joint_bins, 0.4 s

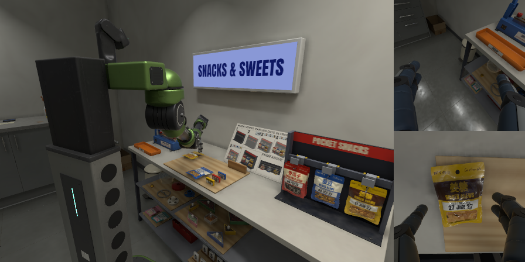R joints -14 52 50 36 -85 121, 726 10 67, -7 0 -100, -23 -97 1, 111, tips 0 -65 146, 12 63 147, -12 63 147. L joints 76 -9 142 71 -108 64, 340 500 160, 71 41 -58, 50 -87 0, 126, tips 0 75 145, 12 -74 147, -12 -74 147. Torso joints 517. Base. Camera -503 -657 591, 86 45 -26, 46 -89 -1

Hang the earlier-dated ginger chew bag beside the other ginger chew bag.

128 128 128 128 128 128 226 128 128 128 128 128 128 128 128 128 128 128 128 128 128 128 255 128 128 128 128 128 128 128 128 128 128 128 128 128
